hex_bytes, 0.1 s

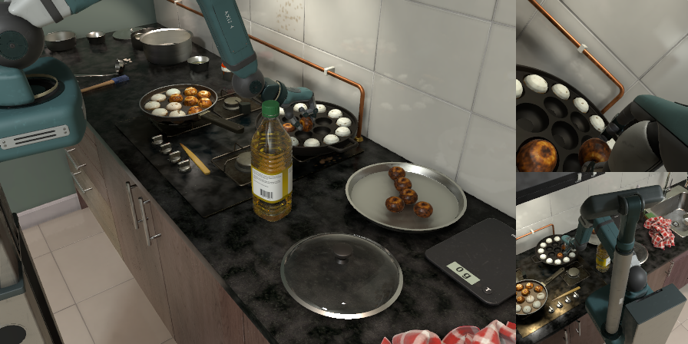R 109 611 1172, 28 95 15, 83 -32 46, 12, tips 15 28 124, 16 66 125, 6 43 69. Base. Camera 708, -2 55 84, 100 3 0

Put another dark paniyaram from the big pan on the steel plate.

7FF8147DF800800800E66800800800800800800800800800800800800
